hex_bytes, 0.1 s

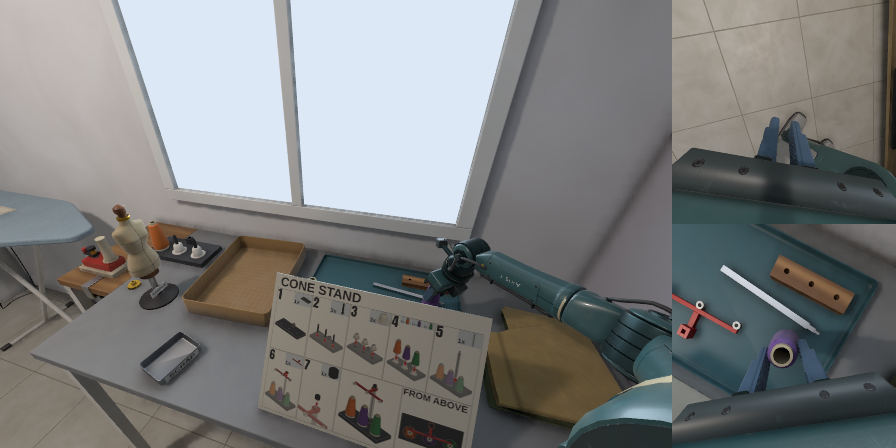R 279 562 553, -13 94 32, 91 -2 41, 39. L -344 963 -176, -6 98 21, 66 -12 75, 15. Base. Camera 1450, 0 51 86, 100 0 0

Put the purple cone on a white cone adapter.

8308437617EC7FD835B02800800800800800800DCF800800800
